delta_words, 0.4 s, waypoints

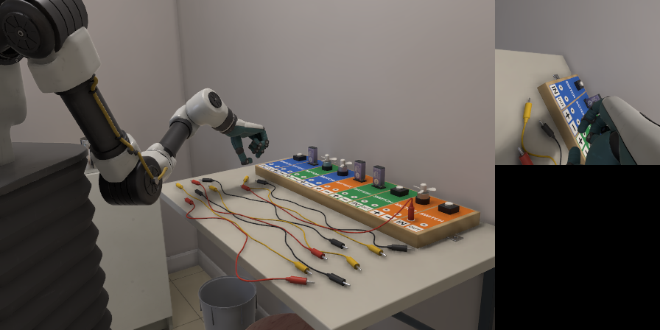R 7 325 1160, 35 94 -6, 60 -17 78, 11, tips 18 28 106, 18 66 108, 7 44 74, -10 40 66, -22 39 60. Base. Camera 1261, -1 28 96, 100 5 0

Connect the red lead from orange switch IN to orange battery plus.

R left 14 down 34 near 28 tipaway 17 cw 9 tipleft 22t500500500i500500500m500500500r500500500l501500500 B500500500
